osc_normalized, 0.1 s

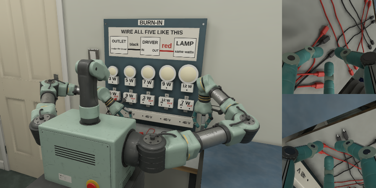R 509 -350 133, 12 -1 -99, -60 80 -8, 24, tips 0 -20 147, 17 10 147, -17 10 147. L 511 64 83, 13 -68 -72, 16 -70 69, 24, tips 0 20 146, 17 -10 147, -17 -10 146. Base. Camera -505 -367 583, 91 32 -28, 34 -94 2

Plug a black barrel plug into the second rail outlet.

[0.000, 0.000, 0.000, 0.000, 0.000, 0.000, 0.67, 0.000, 0.000, 0.000, 0.000, 0.000, 0.000, 0.000, 0.000, 0.000, 0.013, -0.015, -0.050, -0.009, -0.006, -0.041, 0.67, 0.000, 0.000, 0.000, 0.000, 0.000, 0.000, 0.000, 0.000, 0.000, 0.000, 0.000, 0.000]
